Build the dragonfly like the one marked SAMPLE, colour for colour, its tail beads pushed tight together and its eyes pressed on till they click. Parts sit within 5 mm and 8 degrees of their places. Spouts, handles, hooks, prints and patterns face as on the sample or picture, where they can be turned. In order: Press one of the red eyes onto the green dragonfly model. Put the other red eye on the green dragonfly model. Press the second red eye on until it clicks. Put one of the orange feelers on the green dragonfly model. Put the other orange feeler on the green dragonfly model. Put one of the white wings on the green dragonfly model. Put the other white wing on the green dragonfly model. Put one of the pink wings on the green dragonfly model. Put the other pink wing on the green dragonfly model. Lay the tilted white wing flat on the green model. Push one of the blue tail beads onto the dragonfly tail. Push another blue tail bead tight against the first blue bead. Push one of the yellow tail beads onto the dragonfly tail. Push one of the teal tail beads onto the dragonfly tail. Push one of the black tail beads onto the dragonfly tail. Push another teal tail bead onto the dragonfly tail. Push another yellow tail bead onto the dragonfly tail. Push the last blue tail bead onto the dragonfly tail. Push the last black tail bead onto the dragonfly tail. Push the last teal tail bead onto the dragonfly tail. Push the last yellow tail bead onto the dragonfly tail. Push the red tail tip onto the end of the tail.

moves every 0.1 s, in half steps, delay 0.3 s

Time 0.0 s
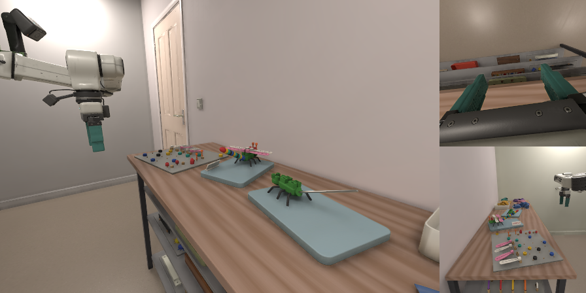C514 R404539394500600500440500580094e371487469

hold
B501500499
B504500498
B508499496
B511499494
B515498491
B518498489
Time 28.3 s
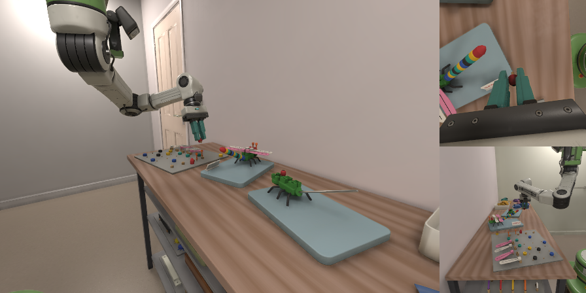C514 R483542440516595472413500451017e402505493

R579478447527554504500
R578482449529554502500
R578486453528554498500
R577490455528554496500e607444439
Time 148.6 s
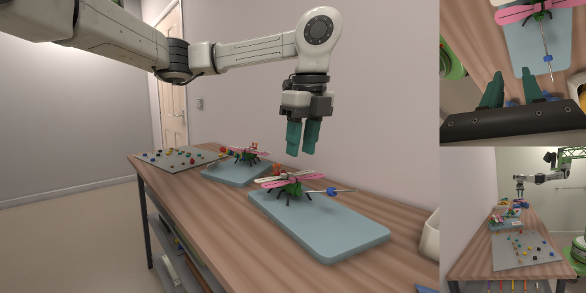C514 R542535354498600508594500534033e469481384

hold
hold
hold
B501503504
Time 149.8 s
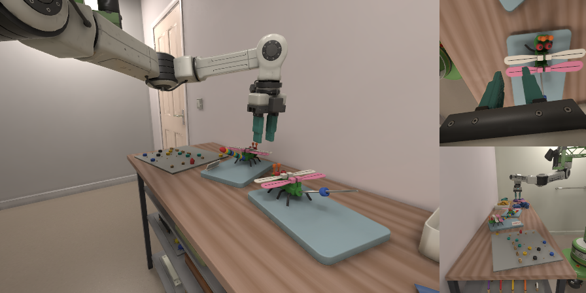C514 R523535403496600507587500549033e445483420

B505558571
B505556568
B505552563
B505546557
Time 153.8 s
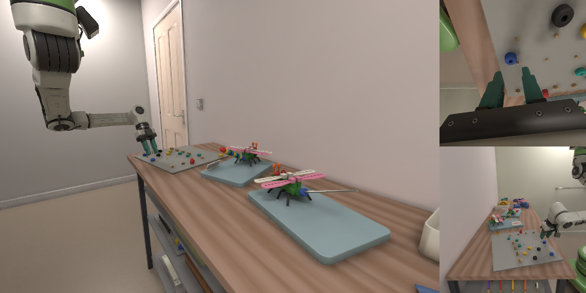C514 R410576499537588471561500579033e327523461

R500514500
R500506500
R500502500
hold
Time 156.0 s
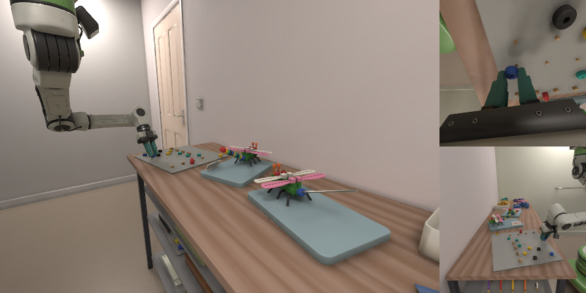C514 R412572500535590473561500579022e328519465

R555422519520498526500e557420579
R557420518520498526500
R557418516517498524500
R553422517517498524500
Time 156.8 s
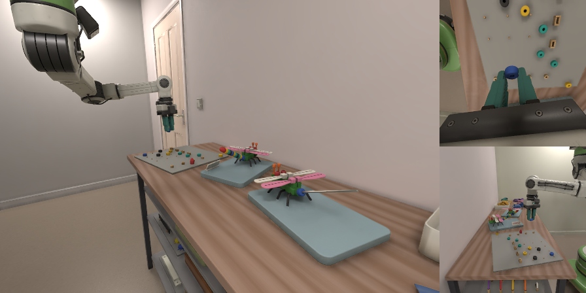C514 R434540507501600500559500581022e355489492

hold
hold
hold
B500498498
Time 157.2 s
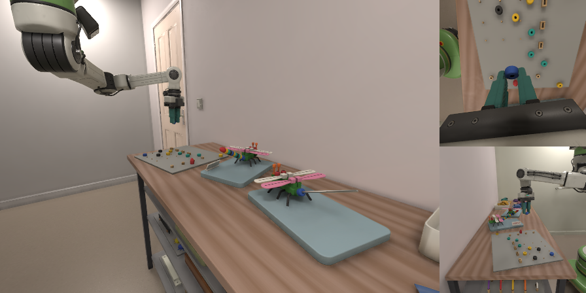C514 R439533508494600505559499581022e361484495

B498491489
B496481477
R503498495500500502500 B495472466
B493464456
B491457447
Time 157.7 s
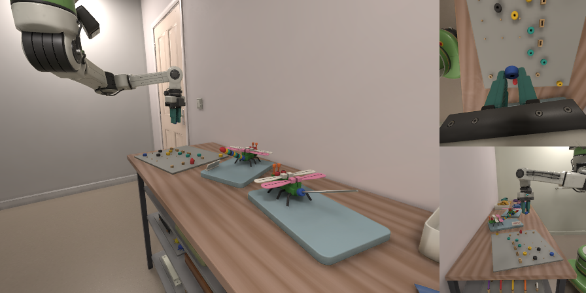C514 R444534503495600505561499580022e369484490

R500498498 B489451440
B488447435
B488444431
B487444430
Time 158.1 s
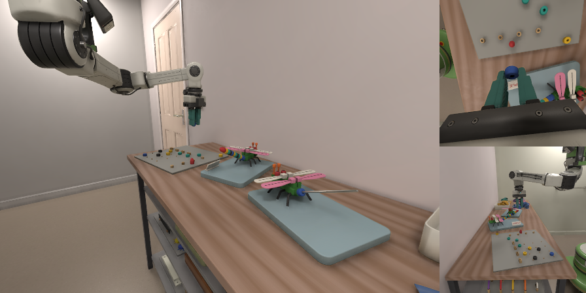C514 R478533470495600506572500570022e404484466

B487445432
B488448435
B490452441
B492458448
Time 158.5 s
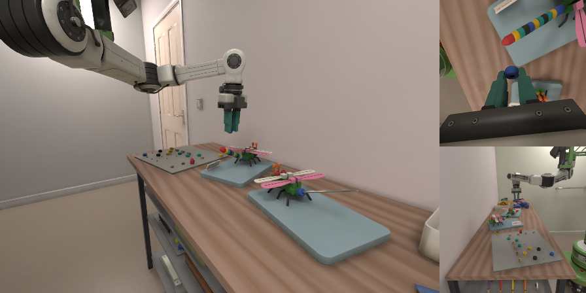C514 R520533407496600507586500551022e444484426

B493465457
B495474468
B497483479
hold
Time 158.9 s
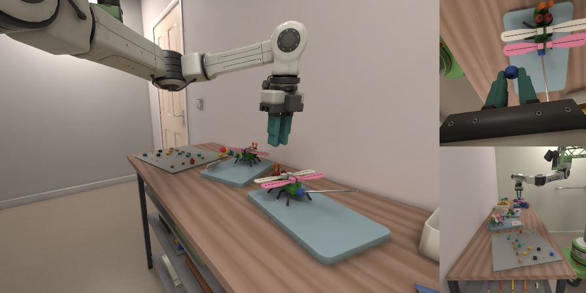C514 R539534363497600508593500538022e468484390

hold
hold
hold
hold
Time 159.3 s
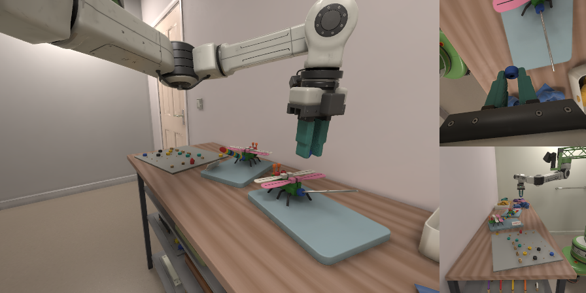C514 R543533347498600508594500533022e472484381

hold
hold
R516508496508500503500e523480493
R533518493517498506500e556462478
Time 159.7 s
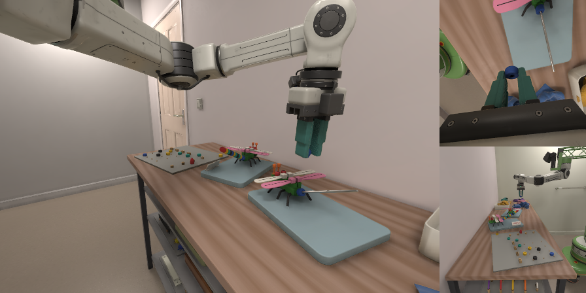C514 R543533348498600508594500533022e472484381

R551528489526498511500e581466460
R561534487532496512500e597482442
R567538485536496513500e603490427
R569536484536498513500
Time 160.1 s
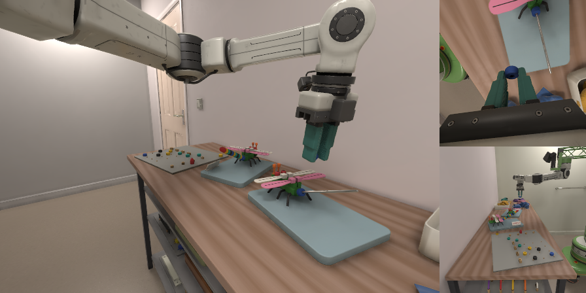C514 R551538346492597521594500534022e482479377

R567534485536498513500
R565532485534498511500
R553526487528498510500
R537520491519498507500
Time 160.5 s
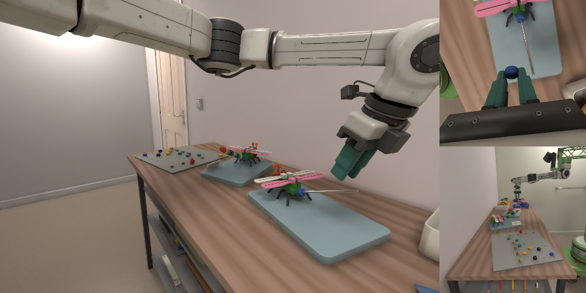C514 R564545343483589543593501536022e504478358

R518510498510500503500
R506504499
hold
hold
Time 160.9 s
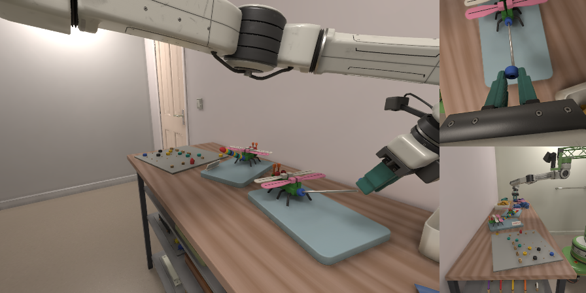C514 R572550341477580556593500538022e514480343

hold
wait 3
R500498498
hold
hold
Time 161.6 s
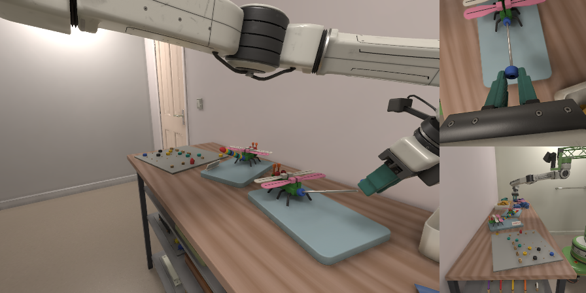C514 R573550341478580556593500537022e514480343

hold
R498510502
R498520502
R497520505500500502500
R497514506
R497510506
R495506509
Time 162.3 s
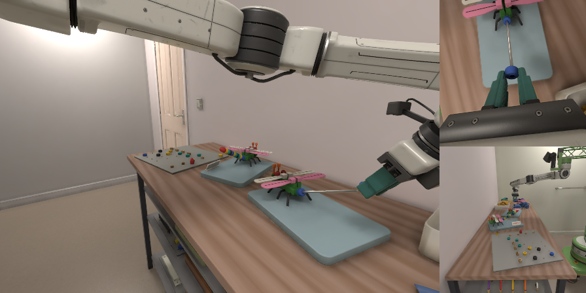C514 R573552341477580556593500537022e514482343

R495504509
R495504509
R494506513
R493508519
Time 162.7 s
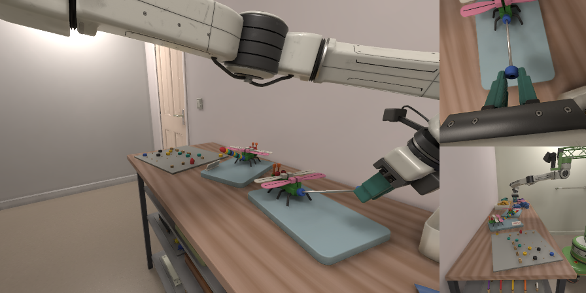C514 R572554343477580556593501537022e513483344

R491508521
R491508519
R494506513
hold
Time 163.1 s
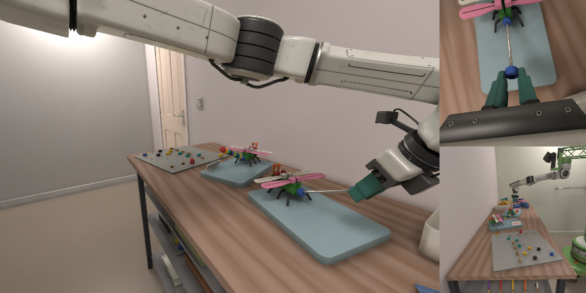C514 R570556346477580556593501537022e512484346

hold
hold
R500498498500500500512
hold
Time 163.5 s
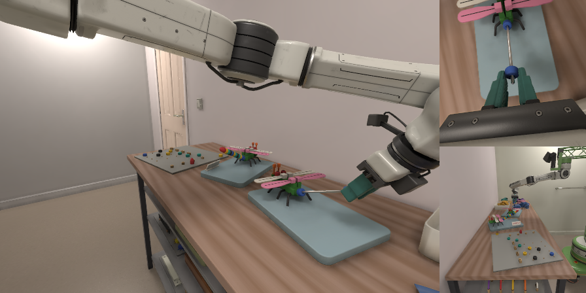C514 R569557349477580556593501537022e511484348

hold
hold
hold
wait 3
R502482500e504484499
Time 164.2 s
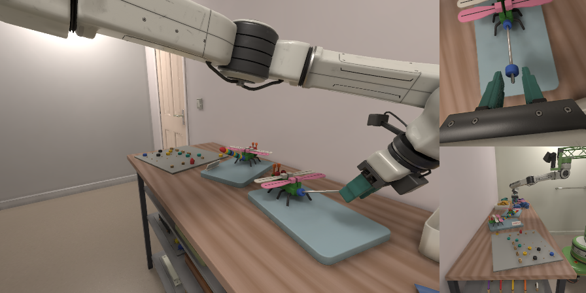C514 R570557348477580556593501537034e511484347

R505466495498498498500
R514460486491498495500
R521466479481496493500
R525472478474496489500
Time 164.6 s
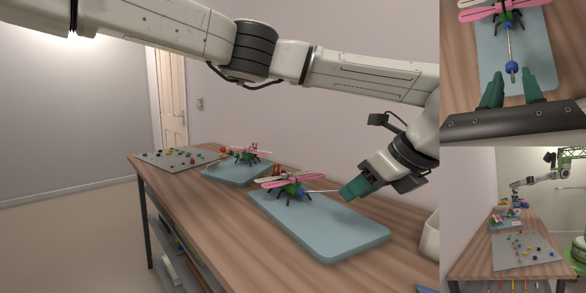C514 R570554348477580556593500537034e511482348

R525480476470496486500
R527482474468494484500
R528478472468494484500
R530478472470494484500
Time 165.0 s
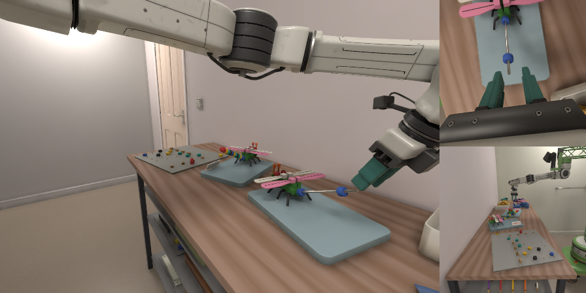C514 R574548344481589543592500540034e510480350

R530478470470496484500
R527482474474496487500
R520484481481496491500e497500505
R511492488489498493500e499498504
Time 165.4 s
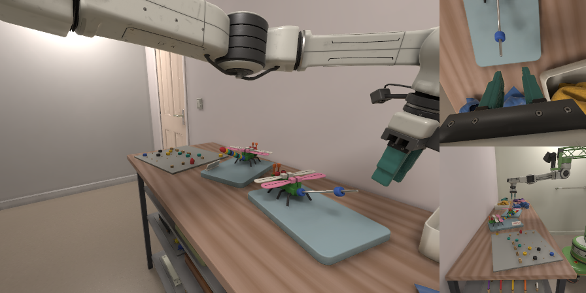C514 R581543338490598520590500544034e508481353

R504496497
hold
hold
hold
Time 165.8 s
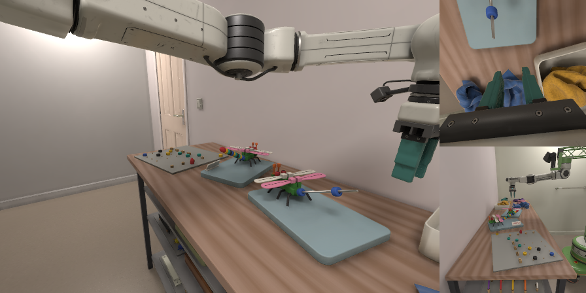C514 R584541334496600507589500546034e507481353

B501505506
B502514517
B503524530
B504534542
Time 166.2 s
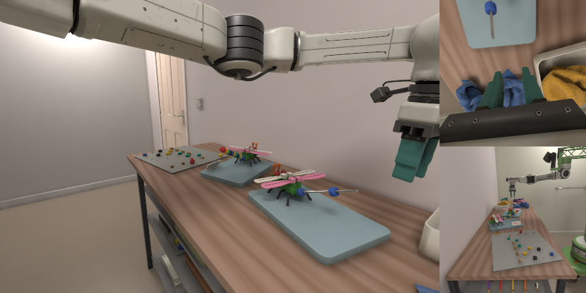C514 R584541335496600507589500546034e507481355

B504543552
B504550561
B505555568
B505558572
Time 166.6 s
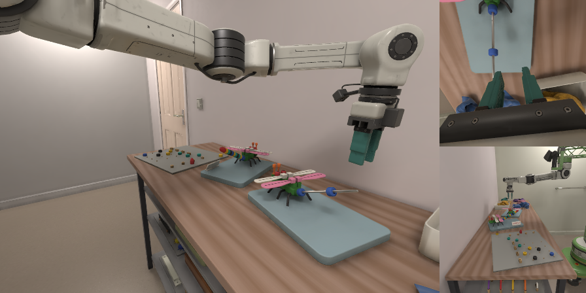C514 R575541371495600507584500555034e493481388

B505559573
R498498498 B505558572
B504555569
B504551563
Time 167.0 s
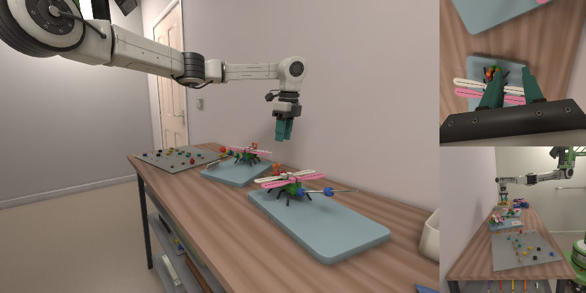C514 R543541440494600506570500571034e459481440

B504544555
B504536545
B503526533
B502516520
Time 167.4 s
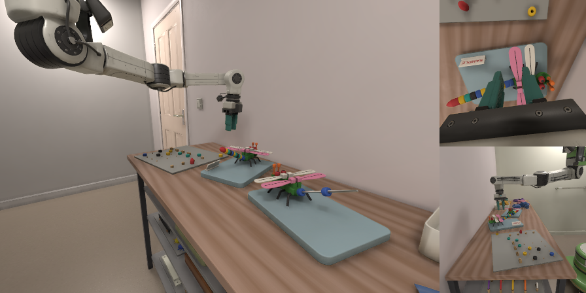C514 R500541498493600504554500584034e420481480

B501506508
hold
hold
hold
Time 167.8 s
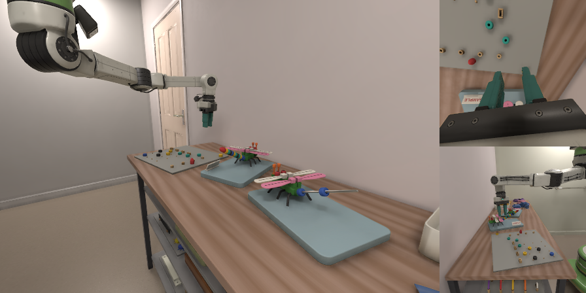C514 R478541520493600504547500588034e405481491

hold
hold
R514516498497498492500
R530534496492498483500
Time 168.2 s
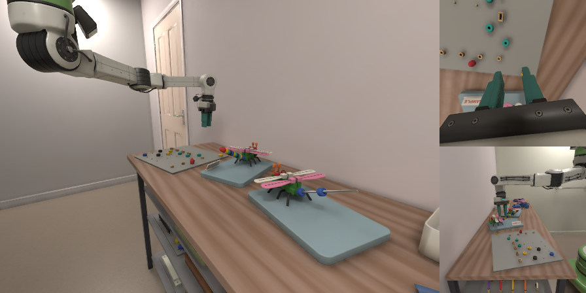C514 R479541520493600504547500588034e405481491

R543550492486496474500
R551556491485494468500
R553562493485494466500
R553564493485494466500
